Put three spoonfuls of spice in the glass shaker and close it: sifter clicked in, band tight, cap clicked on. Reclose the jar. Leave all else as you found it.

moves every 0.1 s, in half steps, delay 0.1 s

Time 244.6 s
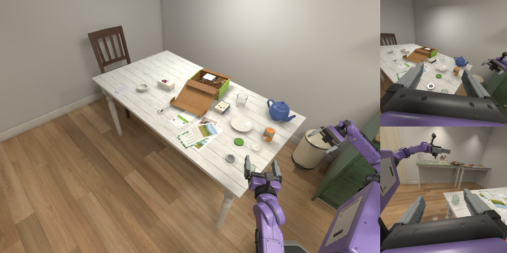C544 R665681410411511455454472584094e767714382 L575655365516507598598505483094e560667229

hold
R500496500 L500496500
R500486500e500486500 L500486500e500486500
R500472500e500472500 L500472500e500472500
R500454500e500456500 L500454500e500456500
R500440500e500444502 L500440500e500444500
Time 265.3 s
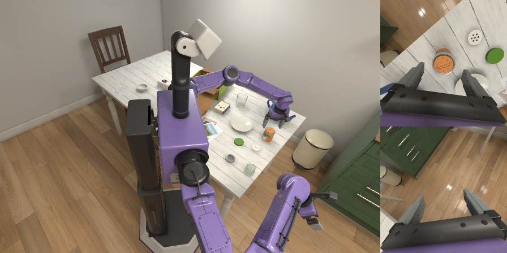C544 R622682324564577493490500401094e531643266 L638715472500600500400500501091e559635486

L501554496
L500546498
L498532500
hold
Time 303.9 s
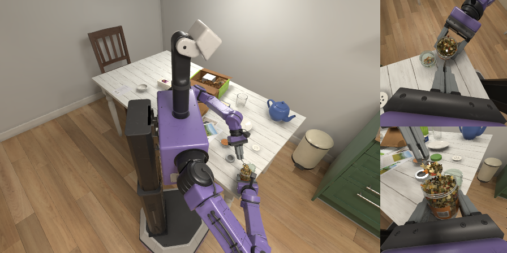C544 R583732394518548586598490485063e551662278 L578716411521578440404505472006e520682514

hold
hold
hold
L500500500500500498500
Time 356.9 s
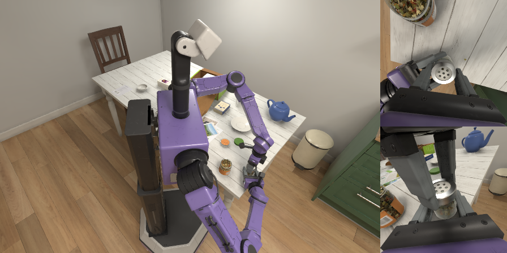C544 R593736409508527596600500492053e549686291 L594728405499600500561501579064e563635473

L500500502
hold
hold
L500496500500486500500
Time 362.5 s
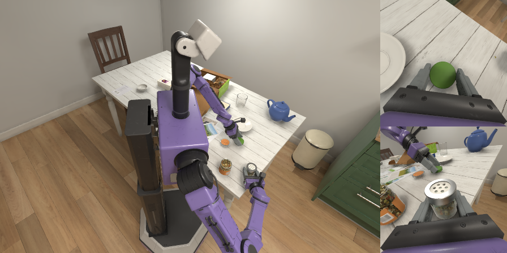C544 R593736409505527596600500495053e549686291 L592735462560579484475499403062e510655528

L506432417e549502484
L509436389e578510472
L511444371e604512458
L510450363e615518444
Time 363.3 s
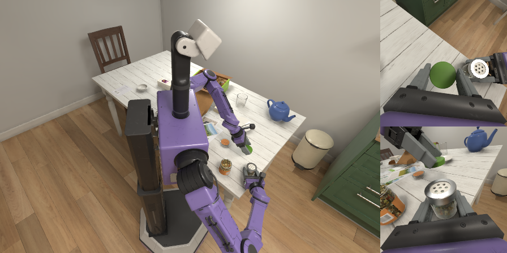C544 R593736409505527596600500495053e549686291 L594719426560579484475500403062e538658513

L509482367
L506498380
L505514415500500500500
L503524451
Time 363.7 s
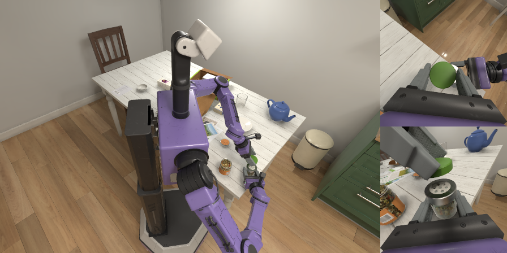C544 R593736409505527596600500495053e549686292 L596717407560579484475500403062e552659497

L500522480
hold
hold
hold
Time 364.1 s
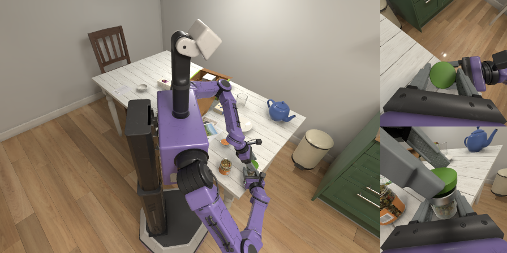C544 R593736409505527596600500495053e549686291 L596720404560579484475500403062e553660495

hold
L502508500
L502516498
L502522498
L500524498
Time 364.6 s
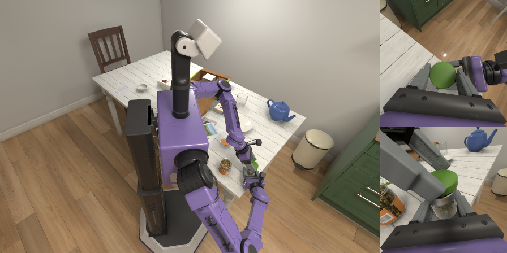C544 R593736409505527596600500495053e549686291 L596722404559579484475500403062e553661494

L500522500
L500526500
L502526500
L500520500
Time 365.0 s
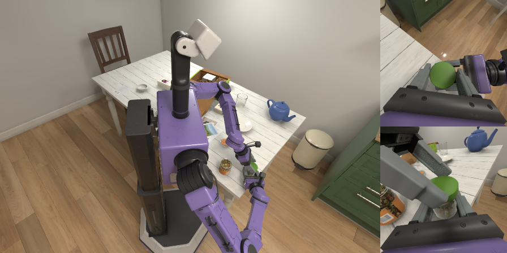C544 R593736409505527596600500495053e549686292 L596724404560578484475500403062e553663494

L500520500500500502500
hold
L502514500
L502508500
L502502500
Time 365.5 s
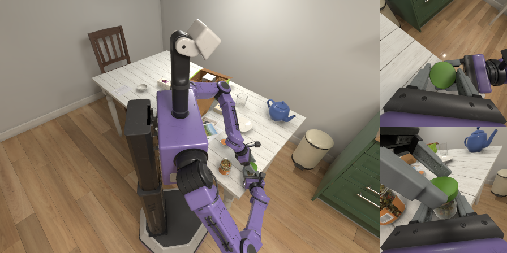C544 R593736409505527596600500495053e549686292 L596724404560578484475499403062e553663494

L502496502
hold
hold
hold
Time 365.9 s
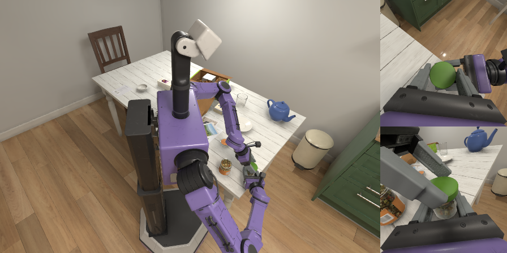C544 R593736409505527596600501495053e549686291 L596724404559579484475499403062e553663494

L500496500
hold
L500496500
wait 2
R498502500498500500529 L500496500500500500516
hold
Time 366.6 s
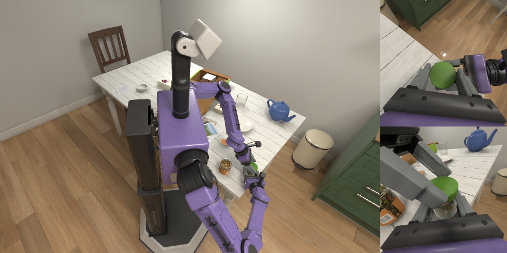C544 R593736409505527596600501495053e550686291 L596724404559579484475499403065e553662494

hold
R500500500
R499498494 L500494502
R499494479 L500480500
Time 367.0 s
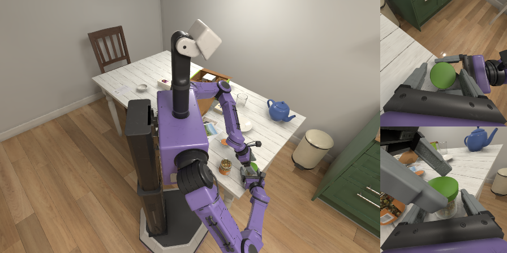C544 R593736408505528596600500495082e550686291 L596724404559579484475499403078e553662494

R497488460 L493470515497494503500e493492515
R497484442 L479466538491482512500
R498478428 L461478571482462525513
R496476417 L447494599471440539500
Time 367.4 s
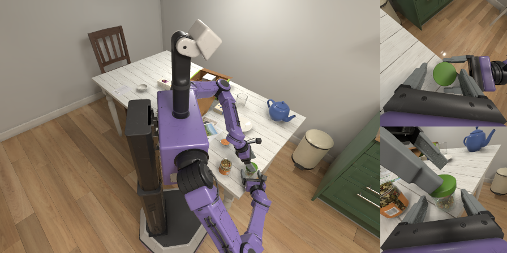C544 R593734401505528596600500495082e547683286 L594719408557581485482494402091e551661499

R494464417 L439512617464422549500
R491442420 L435522623463408555500
R466434441502496500509 L436526621467400556500
R426444473502494500500 L434528618473394555500
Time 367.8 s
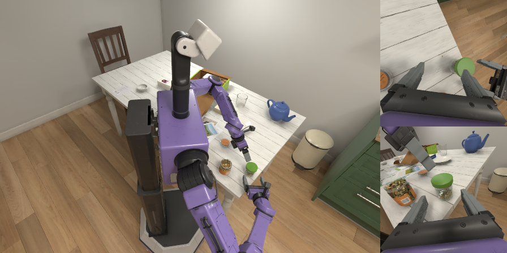C544 R592728390505528596600500495083e542677280 L586720424542590489522478405091e541662509

R386466507502492500500 L432528618479392555500
R359486534500492498500 L432530620486390554500
R355506541500492500500 L434530620493394550500
R363522537500492500500 L437530617499404543500e423494540
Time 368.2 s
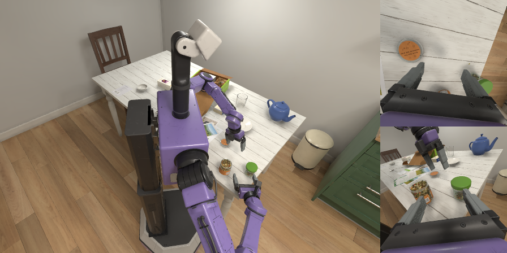C544 R573723391501528596600500499091e535670273 L575725444516599496579485441091e526662520

R392538525 L444526602503424533500
R429544513 L457522581503446523500
R464540506 L472514553503468515500
R485528501500498500500 L485508529
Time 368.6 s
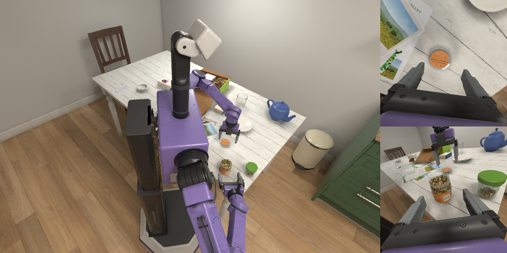C544 R559729394499528596600500501091e532673273 L567729458502600499596498472091e516661525

hold
hold
hold
hold
R499502512 L498512500
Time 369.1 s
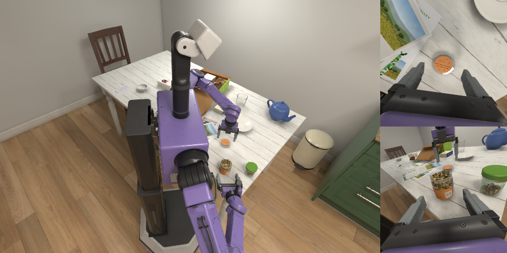C544 R559731394498528596600500502091e532674273 L567729460500600500597500475091e515661525

R501506525 L496526499
R500512545 L496544499
R500516562 L496554501
R501518570 L498554502
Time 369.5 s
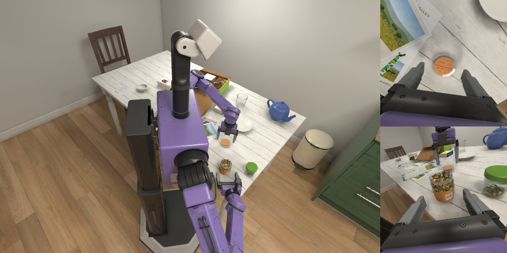C544 R559732400498528596600500502091e534678276 L566734460500600500597500475091e516662525

R498518571 L498548500
R499518561500500500500 L500532500
R497514549
R499510531
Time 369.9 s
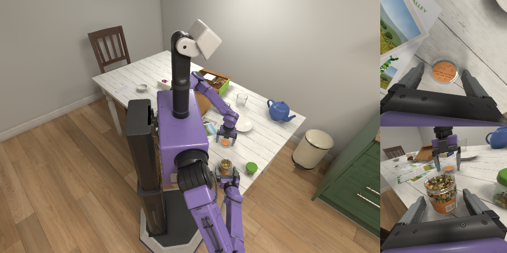C544 R558735410498528596600500502091e539685283 L566741460500600500597500475091e516665524

hold
hold
hold
hold
R500500500500500500460 L500500500500500500462
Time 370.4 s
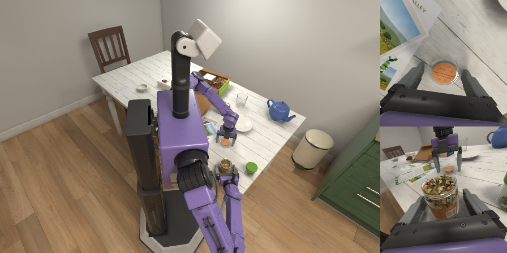C544 R558735412498528596600500502091e540686285 L566741460500600500597500475091e516665524

hold
hold
hold
hold
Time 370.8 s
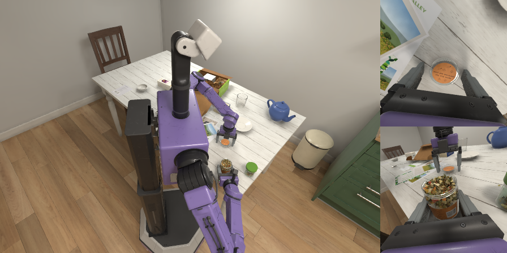C544 R558735412498528596600500502064e540686285 L566741460500600500597500475091e516665524

hold
hold
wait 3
L500484500
L499466496500498500500
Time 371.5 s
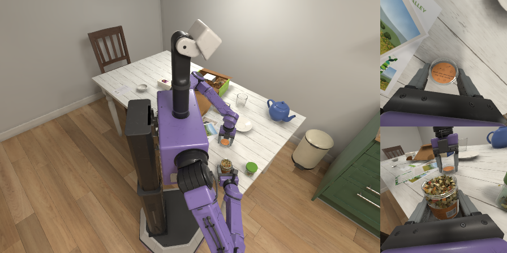C544 R558735412498528596600500502063e540686285 L566741460500600500597500475066e516665524

L496442472500486500500
L491426441500472500500
L487420405500454500500e560516470
L484422380500440500500e583528451
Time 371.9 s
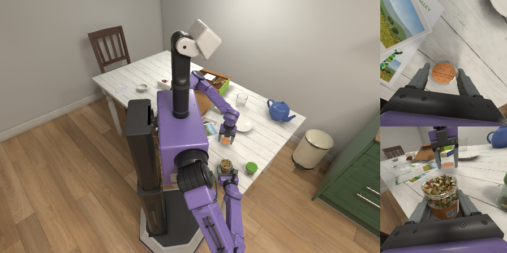C544 R558735412498528596600500502063e540686285 L565732455500600500598500483066e520664523

L479430364500428502500e597540432
L479436356500422500500e607542415
L478442352500420500500
L478448352500422500500
